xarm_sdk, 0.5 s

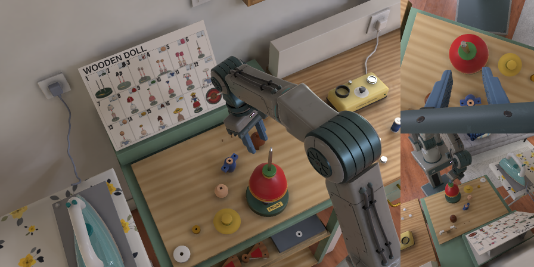R 502 -49 289, -36 -8 -93, -19 98 -1, 40. Camera 71 355 1201, 50 -28 -82, -60 -79 -10
arm.set_servo_cartesian([502.0, -48.8, 288.6, -179.5, -21.8, -169.5])
arm.set_gripper_position(313)

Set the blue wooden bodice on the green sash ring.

arm.set_servo_cartesian([557.6, -40.1, 240.5, -179.6, -11.0, -211.4])
